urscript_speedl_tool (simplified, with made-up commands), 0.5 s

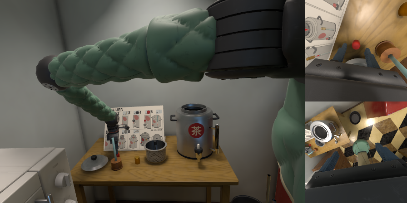R 552 -109 834, 0 100 0, 97 0 -26, 110. L -273 544 956, 0 100 0, 16 0 -99, 54. Base. Camera 595, -2 25 97, 100 8 0

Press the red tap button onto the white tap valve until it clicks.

right: speedl(in_tool([0.001, 0.000, 0.000, 0.00, 0.00, 0.00]), a=5)
right: rq_move(0)
left: speedl(in_tool([0.002, -0.001, 0.062, 0.00, 0.00, 0.00]), a=5)
left: rq_move(130)
set_base([0.000, 0.000, 0.000])
